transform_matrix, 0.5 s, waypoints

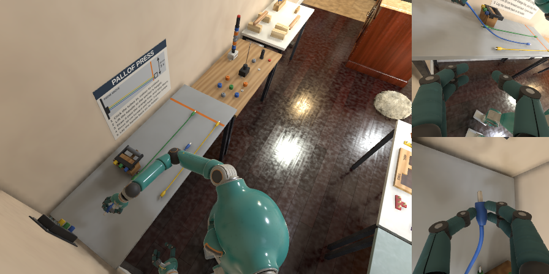R 614 -302 150, 67 -2 -74, 59 -60 55, 13, tips 0 -14 144, 12 15 146, -12 17 146. L 375 -36 163, 18 -84 -52, -88 -37 30, 40, tips 0 29 145, 12 -28 146, -12 -28 146. Base. Camera 281 214 1405, -19 -55 -81, -96 26 4
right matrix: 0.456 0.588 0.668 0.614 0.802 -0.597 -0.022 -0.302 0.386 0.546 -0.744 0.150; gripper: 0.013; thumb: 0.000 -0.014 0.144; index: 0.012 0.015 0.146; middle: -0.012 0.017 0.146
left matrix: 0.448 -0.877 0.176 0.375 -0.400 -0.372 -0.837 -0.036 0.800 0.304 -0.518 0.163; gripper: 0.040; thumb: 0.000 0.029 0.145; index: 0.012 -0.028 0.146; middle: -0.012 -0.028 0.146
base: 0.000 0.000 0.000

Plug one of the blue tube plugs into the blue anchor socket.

right matrix: 0.373 0.453 0.810 0.695 0.871 -0.472 -0.137 -0.293 0.320 0.756 -0.571 0.200; gripper: 0.000; thumb: 0.000 0.012 0.129; index: 0.012 -0.008 0.135; middle: -0.012 -0.008 0.135
left matrix: 0.451 -0.875 0.175 0.375 -0.400 -0.373 -0.837 -0.036 0.798 0.308 -0.518 0.163; thumb: 0.000 0.029 0.146
